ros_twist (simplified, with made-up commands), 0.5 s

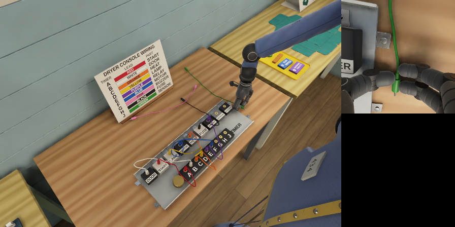R 377 -664 4, -7 -1 -100, -20 -98 2, 4, tips 0 -16 158, 15 9 160, -15 12 160. Base. Camera 307 243 1031, 31 -52 -80, -87 -49 -2

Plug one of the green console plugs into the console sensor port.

twist: {linear: {x: -0.002, y: -0.013, z: 0.117}, angular: {x: 0.04, y: 0.01, z: -0.18}}
gripper: {position: 0.000}
thumb: {thumb_x: 0.000, thumb_y: 0.000, thumb_z: 0.000}
index: {index_x: 0.000, index_y: 0.000, index_z: 0.000}
middle: {middle_x: 0.000, middle_y: 0.000, middle_z: 0.000}
cmd_vel: {linear: {x: 0.000, y: 0.000}, angular: {z: 0.000}}
